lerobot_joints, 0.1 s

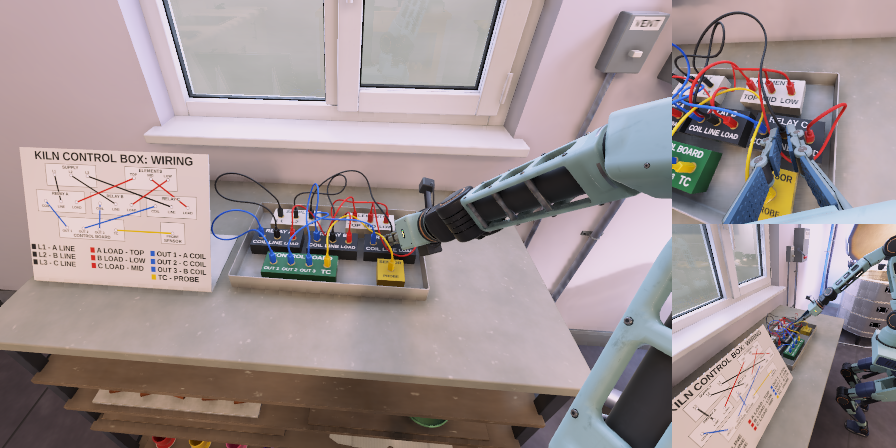R joints 43 29 47 123 35 -1 -67, 595 54 67, 61 28 -75, 41 -91 0, 11. Torso joints 241. Base. Camera 5 142 588, 77 6 -63, 8 -100 0
{"j1.pos": 43.5, "j2.pos": 29.0, "j3.pos": 47.2, "j4.pos": 122.7, "j5.pos": 35.2, "j6.pos": -0.7, "j7.pos": -66.9, "grip.pos": 8, "t1.pos": 241.2, "forward.pos": 0.0, "left.pos": 0.0, "turn_left.pos": 0.0}

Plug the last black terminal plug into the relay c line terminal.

{"j1.pos": 43.6, "j2.pos": 29.1, "j3.pos": 47.3, "j4.pos": 122.7, "j5.pos": 35.1, "j6.pos": -0.8, "j7.pos": -67.0, "grip.pos": 19, "t1.pos": 241.3, "forward.pos": 0.0, "left.pos": 0.2, "turn_left.pos": 0.0}
